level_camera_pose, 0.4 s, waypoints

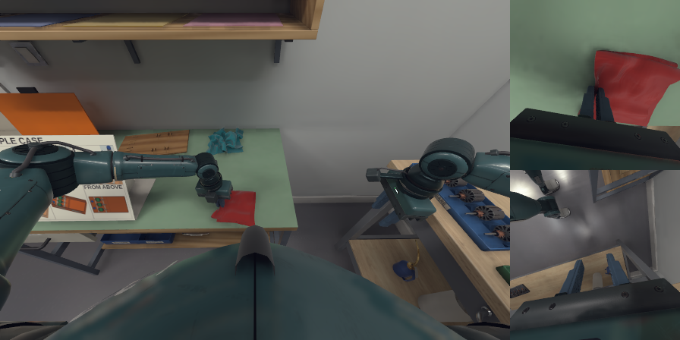R 344 423 222, -1 100 0, 9 0 100, 42. L -130 561 336, 5 100 1, 99 -5 -14, 6. Base. Head 0 48. Camera 576, 0 74 67, 100 0 0
R586606305499600500509500600042 L467640334505600501599495486006 B500500500 E500500

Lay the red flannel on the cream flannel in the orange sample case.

R586606305499600500510500600042 L468640334506600501599494486007
